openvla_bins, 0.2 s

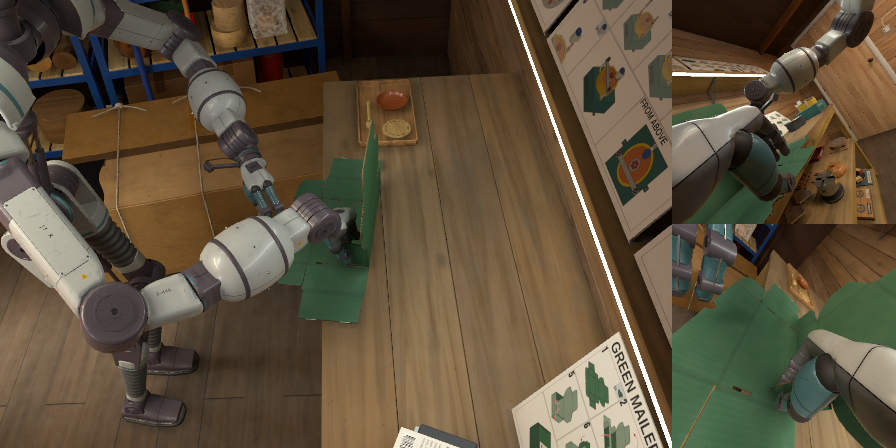R 31 68 1655, 27 73 63, 35 -69 64, 0, tips 18 40 152, 27 57 152, 10 55 72. L -161 -3 1703, 35 93 13, -33 -1 94, 31, tips 21 -32 153, 30 -84 155, 6 -84 154. Base. Camera 1278, -5 -68 -73

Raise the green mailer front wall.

128 128 128 128 128 128 0 128 128 128 128 128 128 128 128 128 132 140 136 130 128 125 67 128 128 128 128 128 128 128 128 128 128 128 128
